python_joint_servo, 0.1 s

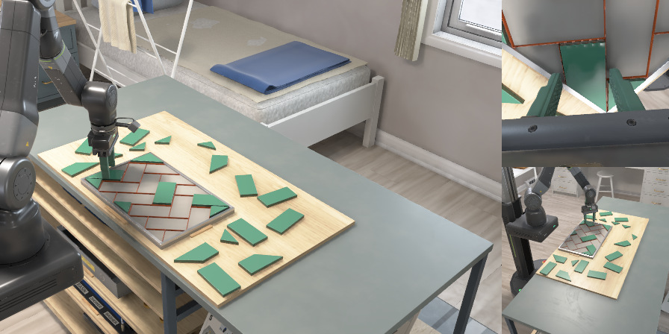R joints -34 38 109 0 33 79, 414 161 53, 0 0 -100, -71 -71 0, 55. Torso joints 457. Base. Camera -312 -1179 970, 59 62 -52, 73 -68 3
arm.servo_j([-0.593, 0.668, 1.894, 0.000, 0.579, 1.379])
arm.gripper.move(0.055)
torso.move(0.457)
base.move(0.000, 0.000, 0.000)

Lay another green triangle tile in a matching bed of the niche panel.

arm.servo_j([-0.584, 0.648, 1.847, 0.000, 0.646, 1.327])
arm.gripper.move(0.045)
